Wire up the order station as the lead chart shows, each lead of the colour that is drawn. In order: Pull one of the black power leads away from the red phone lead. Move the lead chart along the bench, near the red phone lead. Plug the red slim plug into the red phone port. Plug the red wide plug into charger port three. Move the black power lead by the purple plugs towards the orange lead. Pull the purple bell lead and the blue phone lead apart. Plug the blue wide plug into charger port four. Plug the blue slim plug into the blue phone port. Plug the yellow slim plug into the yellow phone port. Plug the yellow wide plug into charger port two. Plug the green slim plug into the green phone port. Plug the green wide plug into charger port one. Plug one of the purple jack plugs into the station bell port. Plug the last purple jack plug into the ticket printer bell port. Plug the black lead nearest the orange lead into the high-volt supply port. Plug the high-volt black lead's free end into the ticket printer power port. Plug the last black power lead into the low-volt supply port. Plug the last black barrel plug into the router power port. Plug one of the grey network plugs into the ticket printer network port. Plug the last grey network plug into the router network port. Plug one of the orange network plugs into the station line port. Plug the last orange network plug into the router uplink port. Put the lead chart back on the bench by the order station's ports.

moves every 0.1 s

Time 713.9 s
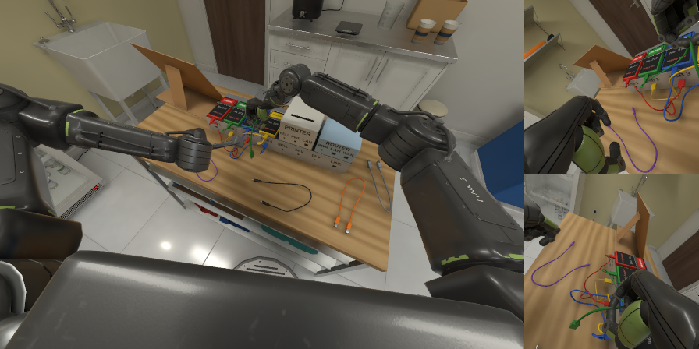C556 R490605371488598488430500572000t518538606i519551608m507546562r490544555l478542550e570560308 L450609344484596521531526408016t518475606i517431608m506456574r490460566l478461560e394543304 E507557

R485487496500509500500 L507503488495520517500
R485489495500509500500 L509503489496520517500
R485490495501509500500 L510503491496521518500
R485491495501509500500 L512504492497521518500e516490511
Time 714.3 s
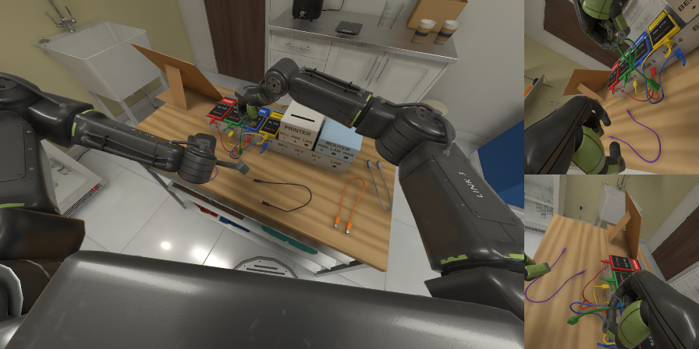C556 R483601369486599490441500581000t518538606i519551608m507546562r490544555l478542550e567556310 L453611340465591523494523403016t518475606i517431608m506456574r490460566l478461560e398541307 E507557

R485493494500508500500 L513505492497520517500
R486494494500508500500 L514505494498520518500
R487494495500508500500 L514506495498521518500e514507508
R489495496500507500500 L514506495499520518500
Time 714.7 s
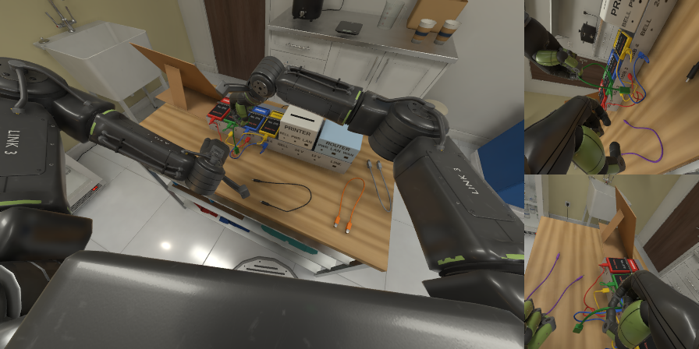C556 R477598368485599492451500587000t518538606i519551608m507546562r490544555l478542550e562553310 L458613339450580534459513410016t518475606i517431608m506456574r490460566l478461560e405539312 E507557

R490496495500505500500 L515506495499520518500e516507509
R493496496500504500500 L516505496500520518500e516506509
R496497497500503500500 L516507496501520519500e515512508
R498498498500502500500 L515508496502520519500e512514507
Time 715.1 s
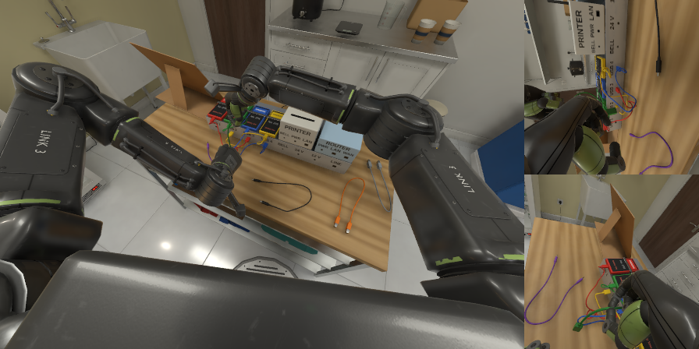C556 R474598367485599492456500590000t518538606i519551608m507546562r490544555l478542550e559552311 L464616338442564551433498426016t518475606i517431608m506456574r490460566l478461560e413543316 E507557

L513507497502520518500e507517503
Re499500500 L509505502502518516500e498515499
L504506507501515514500e491513496
L499502513501508508500e486511493
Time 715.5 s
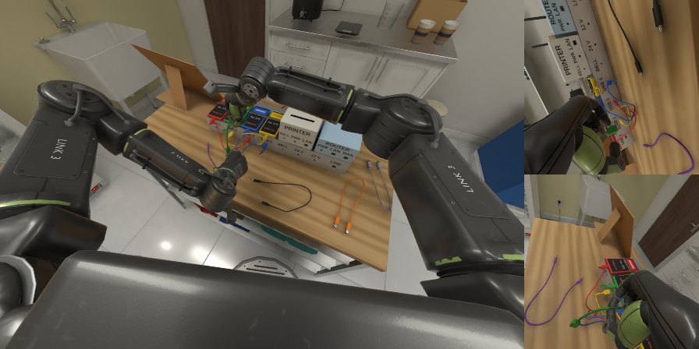C556 R474598367485599493457500590000t518538606i519551608m507546562r490544555l478542550e559553311 L467619341443550566419482444016t518475606i517431608m506456574r490460566l478461560e413550317 E507557

L497502515e485509493
L498501509e488506495
L500498502
hold
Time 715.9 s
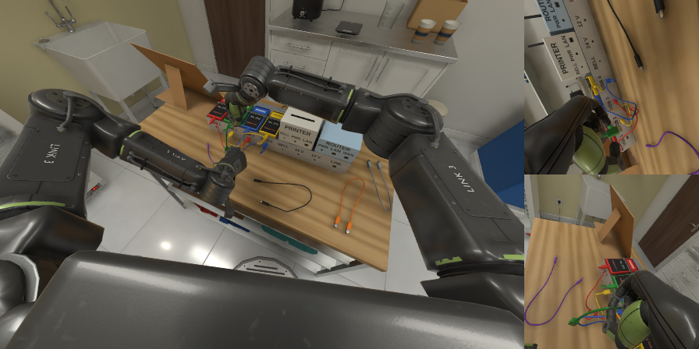C556 R474598367485599493457500590000t518538606i519551608m507546562r490544555l478542550e559552311 L467618345444549566419482445016t518475606i517431608m506456574r490460566l478461560e409552314 E507557

hold
hold
hold
L501500508499500499500
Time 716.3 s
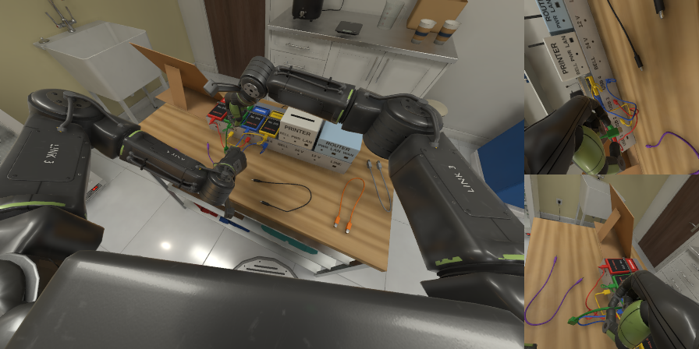C556 R474598367485599493457500590000t518538606i519551608m507546562r490544555l478542550e559552311 L467619345444550566419482445016t518475606i517431608m506456574r490460566l478461560e409552314 E507557

L501501518498500498500
L501502523497499497500
L500501522497499497500
L497501518e495494498
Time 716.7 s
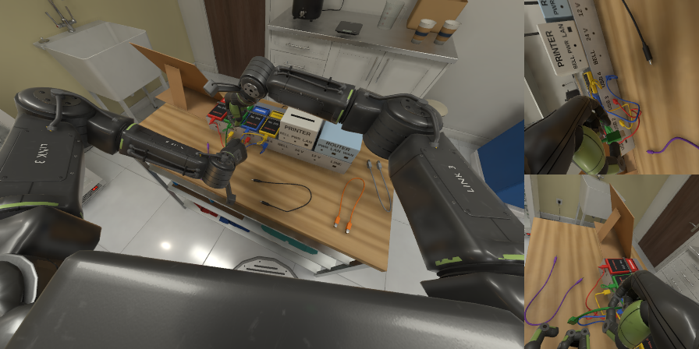C556 R474598367485599492457500590000t518538606i519551608m507546562r490544555l478542550e559552311 L466620355445554563419482444016t518475606i517431608m506456574r490460566l478461560e407551313 E507557

L495500514500500499500
L494500510
L495500508
L497500504
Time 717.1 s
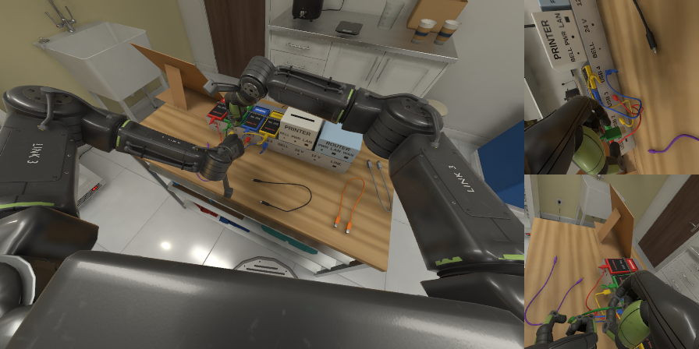C556 R474598367485599493457500590000t518538606i519551608m507546562r490544555l478542550e559552311 L464620359445554563419483444016t518475606i517431608m506456574r490460566l478461560e405549312 E507557

hold
hold
hold
hold
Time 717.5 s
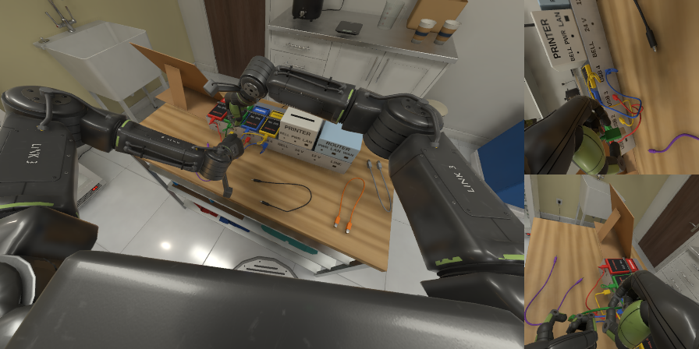C556 R474598367485599493457500590000t518538606i519551608m507546562r490544555l478542550e559552311 L463620359445554563419483444016t518475606i517431608m506456574r490460566l478461560e405549312 E507557

hold
L499498500
L498498501t500495500i500505500
L498498500
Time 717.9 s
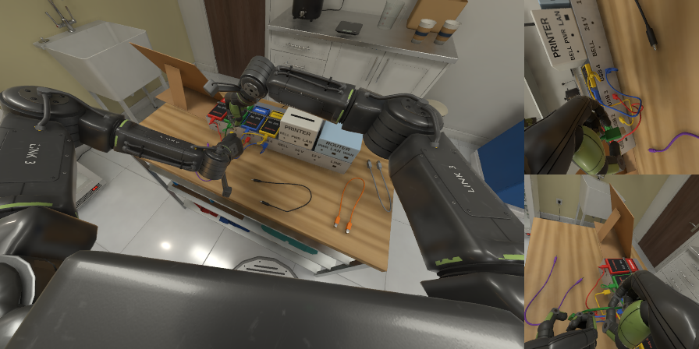C556 R474598367485599493457500590000t518538606i519551608m507546562r490544555l478542550e559552311 L463620360445555563419483444013t518473607i517434608m506456574r490460566l478461560e404549312 E507557

Li500505500
Lt500498500i501505500
Li501505500
Lt500498500i501505500
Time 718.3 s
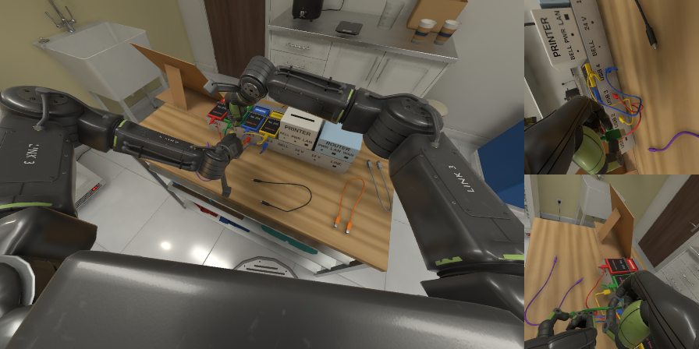C556 R474598367485599493457500590000t518538606i519551608m507546562r490544555l478542550e559552311 L463620360445554563419483444006t518470607i518440608m506456574r490460566l478461560e404549312 E507557

Lt500497500i500505500
Lt500496500i500505500
Lt500500499i500501499
Lt500497498i501504498m500500499r500500499l501500499
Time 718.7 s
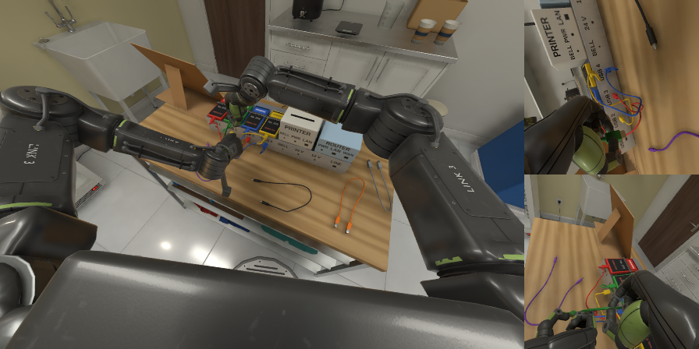C556 R474598367485599493457500590000t518538606i519551608m507546562r490544555l478542550e559552311 L463620360445554563419483444004t517469607i518442608m506456574r490460566l478461560e404549312 E507557

Lt501494496i502507496m500500497r500500497l501500497
Lt501492496i502508496
Lm500500497r500500497l501500497
Lm500500497r500500497l501499497
